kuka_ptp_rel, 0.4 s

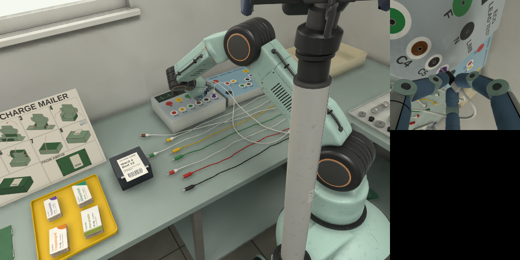R joints -16 39 85 -66 58 117, 624 -7 129, 37 -68 -64, 35 -53 77, 11, tips 0 -18 147, 11 2 145, -11 2 145. Torso joints 269. Base. Camera -252 528 785, 67 -36 -65, -52 -85 -6

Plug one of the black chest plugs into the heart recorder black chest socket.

PTP_REL {A1 0.03, A2 0.08, A3 0.15, A4 -0.36, A5 -0.27, A6 0.24}
GRIP(0.0)
